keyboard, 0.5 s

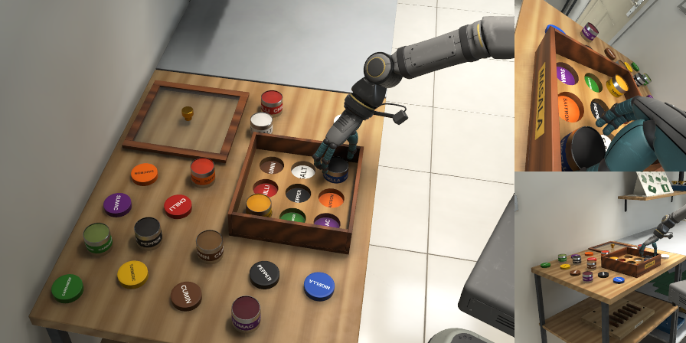R 163 1003 1005, -1 100 0, -84 -1 -55, 58, tips 13 4 105, 18 75 106, 3 74 105. Base. Camera 1887, 0 72 70, 100 1 0

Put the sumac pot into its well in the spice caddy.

> a47 r23 s87 e1 z11 middle 1 1 0
